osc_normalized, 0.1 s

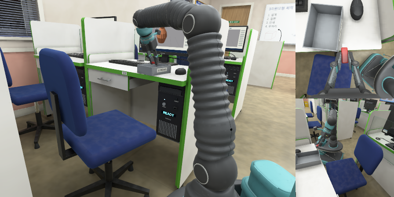R 147 -564 839, -37 -36 -86, -71 71 1, 18. Camera 335 396 954, -16 -93 -32, -99 15 4

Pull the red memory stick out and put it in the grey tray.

[0.003, -0.127, 0.020, 0.010, -0.021, 0.001, 1.00]
